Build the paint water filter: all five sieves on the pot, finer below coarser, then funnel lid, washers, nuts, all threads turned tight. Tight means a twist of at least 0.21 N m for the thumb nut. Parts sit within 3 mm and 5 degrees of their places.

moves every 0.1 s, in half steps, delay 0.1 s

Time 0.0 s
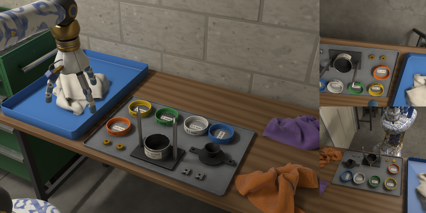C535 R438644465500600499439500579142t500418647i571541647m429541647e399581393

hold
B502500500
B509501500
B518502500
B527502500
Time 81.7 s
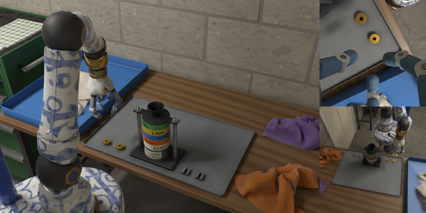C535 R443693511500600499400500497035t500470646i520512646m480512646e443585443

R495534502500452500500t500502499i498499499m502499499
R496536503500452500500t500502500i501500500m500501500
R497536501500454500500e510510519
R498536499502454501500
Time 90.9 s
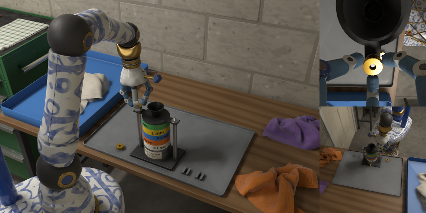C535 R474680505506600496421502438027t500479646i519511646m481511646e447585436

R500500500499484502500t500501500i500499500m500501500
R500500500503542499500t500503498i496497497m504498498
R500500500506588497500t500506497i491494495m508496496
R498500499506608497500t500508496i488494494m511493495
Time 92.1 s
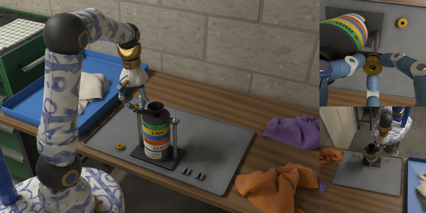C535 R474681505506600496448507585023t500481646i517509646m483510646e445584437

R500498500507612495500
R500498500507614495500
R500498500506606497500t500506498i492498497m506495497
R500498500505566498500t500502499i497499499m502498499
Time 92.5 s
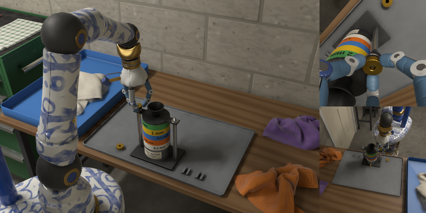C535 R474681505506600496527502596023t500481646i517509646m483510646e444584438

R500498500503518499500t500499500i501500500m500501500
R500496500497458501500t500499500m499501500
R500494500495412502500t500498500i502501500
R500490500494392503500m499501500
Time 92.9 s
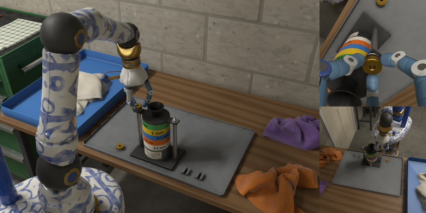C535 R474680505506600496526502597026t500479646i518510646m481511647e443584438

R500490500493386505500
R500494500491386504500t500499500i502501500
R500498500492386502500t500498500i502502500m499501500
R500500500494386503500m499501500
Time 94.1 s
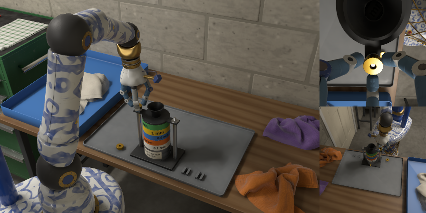C535 R474680505506600496421502438027t500478647i519511647m482510647e447585437

R500500500500484500500t500502499i498498499m502500499
R500500500504542497500t500504498i494496497m506497497
R500500500506586497500t500507496i489494494m511495494
R500500500506608497500t500509496i487494493m512493494
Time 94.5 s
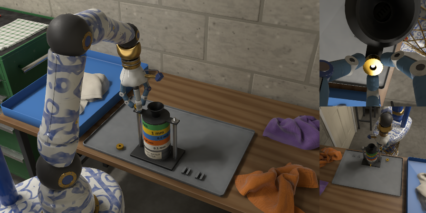C535 R474681505506600496420503440024t500480647i518510647m483510647e447585436

R500500500506612497500
R500498500506612497500i487495494
R500498500506614497500m510493495
R500498500506614497500
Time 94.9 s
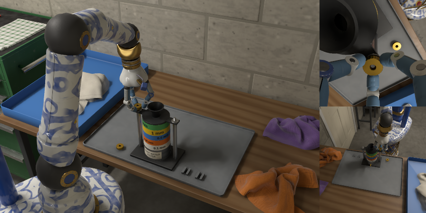C535 R475681505506600496402507518023t500480646i518509646m484510646e446584437

R500498500507612495500
R500498500507614495500
R500498500509614496500
R500498500509612496500
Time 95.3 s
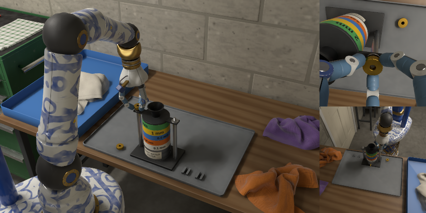C535 R475681505506600496448507585023t500480647i517509646m483510646e444584438

R500498500506612497500
R500500500506612497500
R500500500506604497500i487497495
R500498500504568497500
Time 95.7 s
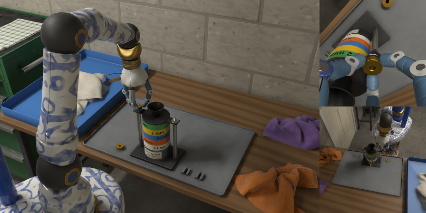C535 R474681504506600496527502596023t500481646i517509646m483510647e443584438

R500498500503526499500
hold
hold
Rt500506497i491497496m509494495
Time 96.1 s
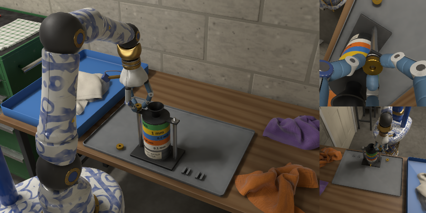C535 R474681504506600497546500589023t500481646i516510646m483510647e443584438

R500500500498498499500t500502499i497499499m503498499
Rt500499500i501500500m499500500
R500498500500492500500t500499500i501501500m499501500
R500496500497456501500t500498500i501501500m499501500
R500492500495414502500t500498500i502501500m498501500
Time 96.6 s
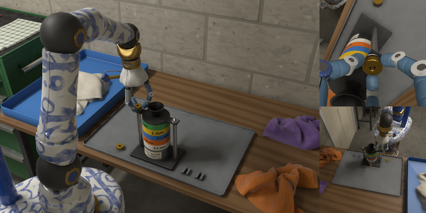C535 R474681505506600496544501590026t500479647i518510647m481510647e443584438

R500490500494392503500t500497500i502501500
R500490500493388505500t500498500i502501500m498501500
R500494500493388505500m499501499
R500498500494388503500i501501500
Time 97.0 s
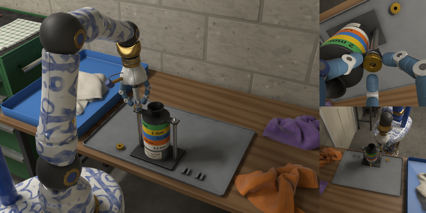C535 R474679505506600496474505596031t500476647i520512647m479511647e443584437

R500500500494386503500
R500500500492386502500
R500502500492386502500
R500504500494388503500
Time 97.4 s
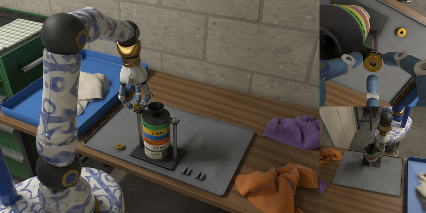C535 R474679505506600496411507545032t500476647i521512647m479512646e444584437

R500508500493386505500
R501508498493388505500t500503500i498498500m502499500
R501506498494386503500t500505500i496497500m504498500
R500504500494396503500t500505500i496497500
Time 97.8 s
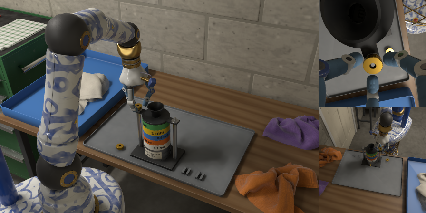C535 R474680505506600496407504464032t500476647i520512647m479512646e446584437

R500502500496436503500t500505500i496497500m504498500
R500500500500484500500t500499500i499500500m504498500
R498500499504542497500t500502499i497498498m502499499
R500500500506586497500t500506497i493496496m506497497
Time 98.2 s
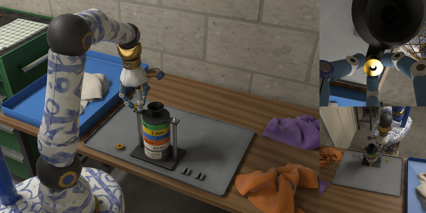C535 R475681505506600496433501426025t500480647i518510647m482510647e447585436

R502500501506608497500t500510496i489494494m509495495
R500500500506614497500t500510496i488494495m510493495
R500498500506612497500i488494495m509493495
R500498500506614497500
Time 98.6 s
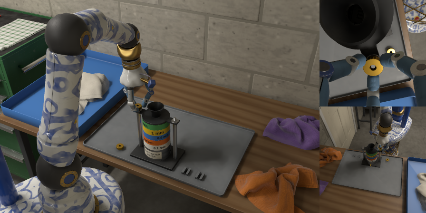C535 R475681505506600496401506487023t500481646i517509646m484510646e446584437

R500498500506614497500
R500498500507614495500
R500498500507614495500
R500498500509614496500
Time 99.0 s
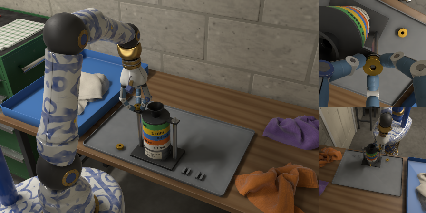C535 R475681504506600496424507565022t500481646i517509646m483510646e444584438

R500500500509614496500
R500500500506612497500
R499498502506614497500
R500498500506606497500t500507497i492496496m507495496
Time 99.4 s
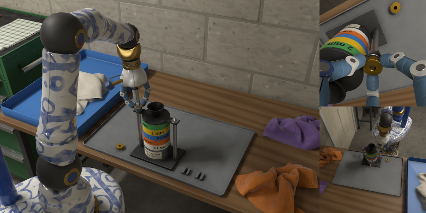C535 R474681504506600496498504600022t500481646i516509646m483510646e443584438

R500498500504566497500t500502499i498499499m503499499
R500498500501516498500t500499500i501500500m500501500
R500496500497458501500t500499500i501500500m499501500
R500494500496412503500t500498500i502501500m498501500
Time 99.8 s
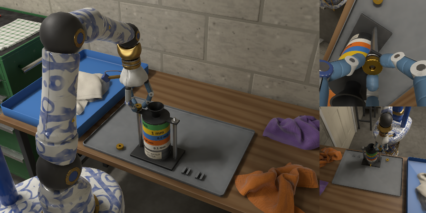C535 R474681505506600496544501590024t500480647i517510646m482510647e443584438

R500492500494392503500t500498500i502501500
R501490498494388503500t500498500i502501500m498501500
R500492500491386504500t500498500i502501500m499501500
R500496500492386502500
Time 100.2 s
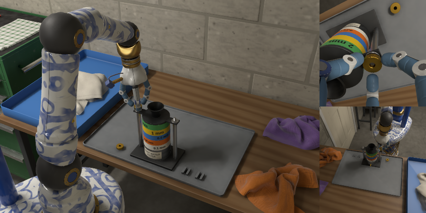C535 R474679505506600497475505597029t500477647i519511646m480511647e443584437

R500500500494386503500
R500500500493386505500
R500502500493386505500m499500500
R500506500494388503500i501500500
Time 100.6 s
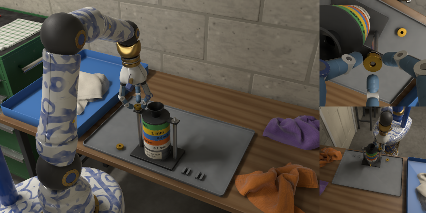C535 R474679504506600496411507545031t500476647i520512646m480512647e444584437

R500508500494390503500
R500508500494388503500t500504500i498499500m503499500
R500506500494386503500t500506500i496498500m505498500
R501504498494394503500t500506500
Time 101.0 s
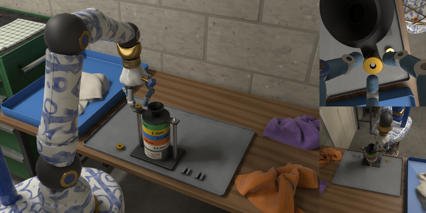C535 R474680505506600496406504465031t500477647i521512646m479512647e446584437

R500502500495434502500t500506500i496498500m505497500e511502497
R500500500500486500500t500502499i499499499m501499499
R498500499503542499500t500505497i495497497m506497497
R498500499505586498500t500508496i491494495m510495495
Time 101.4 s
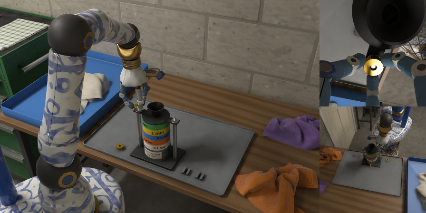C535 R475681505506600496433501425024t500481648i518511647m482510647e447585436

R500500500506608497500t500510495i489494495m511493494
R500500500507612495500i489495495m510493495
R500500500507614495500
R498498499506614497500
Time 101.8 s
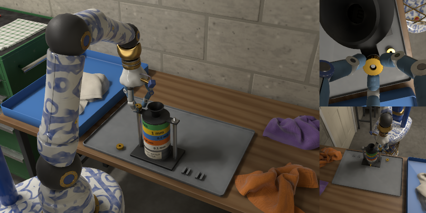C535 R475681505506600496401506487022t500481647i518509646m484510646e446585437

R500498500506614497500m509493495
R500498500506614497500
R498498499507614495500
R500498500507614495500
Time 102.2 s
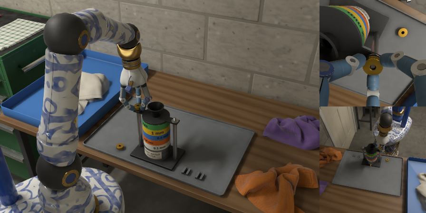C535 R475681505506600496424507565022t500481647i517509645m484510646e445585438

R500498500509614496500
R500498500508614498500t500510496i490496496
R500498500506612497500
R499500502506606497500
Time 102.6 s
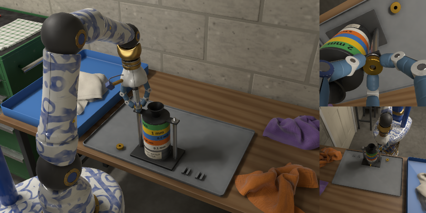C535 R475681504506600496498504600022t500481646i517509645m484510646e443584438

R499498502505566496500
R500498500503524499500
R500500500500504500500t500508497i493497498m509494496
Rt500509496i492496497m510493495
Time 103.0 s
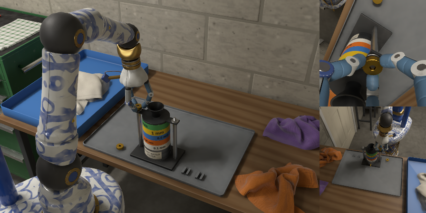C535 R474681504506600496546501589022t500481647i516510645m483509646e443584438

Rt500507497i494498498m507495496
Rt500505498i496498498m506496497
R499500502500498500500t500502499i498499499m502499499
R499500502500496500500t500499500i501500500m499500500
Rt500499500i501501500m499501500
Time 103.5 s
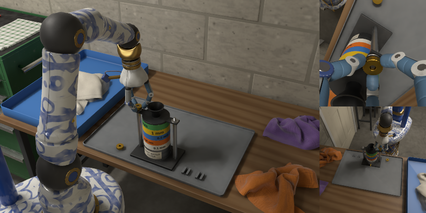C535 R474681504506600496546501589023t500481647i517510645m483510647e443584438

R500498500500494500500t500498500i502501500m499501500
R500496500497456501500t500498500i502501500m499501500
R500492500495414502500t500497499i502501500m498501499
R501490498494392503500
